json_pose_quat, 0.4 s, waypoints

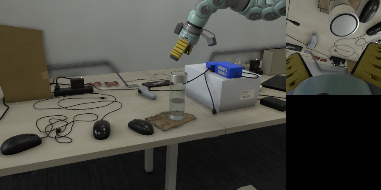R 512 156 245, 32 22 -92, -55 83 1, 87. Camera -242 732 437, 82 -46 -35, -49 -87 0
{"arm": {"position": [0.512, 0.156, 0.245], "rotation": [0.191, -0.282, 0.938, 0.061], "gripper": 0.087}}

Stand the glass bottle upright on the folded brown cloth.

{"arm": {"position": [0.542, 0.129, 0.228], "rotation": [0.048, -0.234, 0.971, 0.016]}}
